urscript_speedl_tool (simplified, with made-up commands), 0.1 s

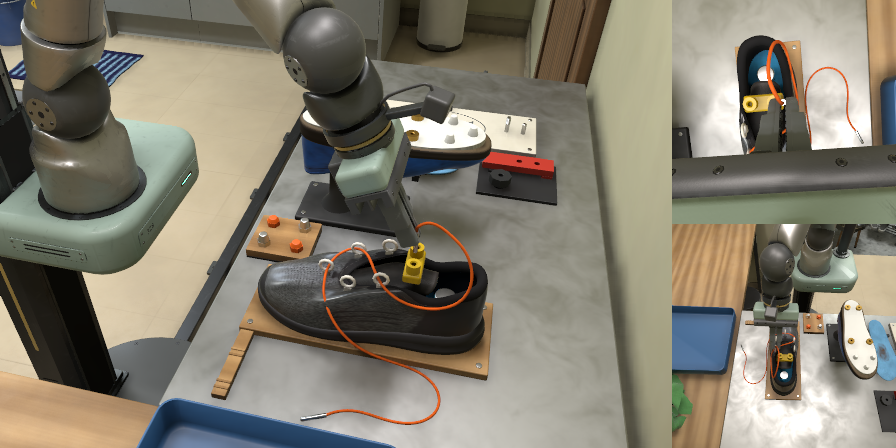R 84 461 543, 41 90 -10, -24 0 -97, 4. Camera 649, 1 64 77, 100 -1 0

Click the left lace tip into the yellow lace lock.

speedl(in_tool([-0.021, -0.039, 0.045, 0.00, 0.00, 0.00]), a=5)
rq_move(255)
